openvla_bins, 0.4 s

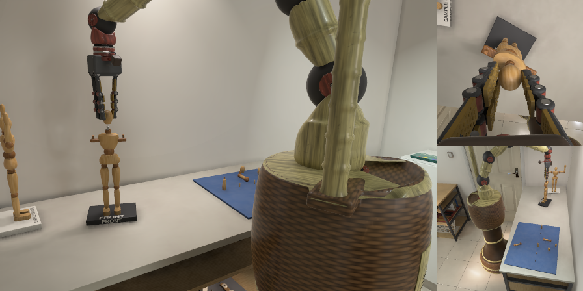R -359 -106 1056, -3 97 24, 70 -15 70, 30. Base. Camera 1341, 3 -97 -24

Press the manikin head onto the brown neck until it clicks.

128 133 129 128 128 128 0 128 128 128
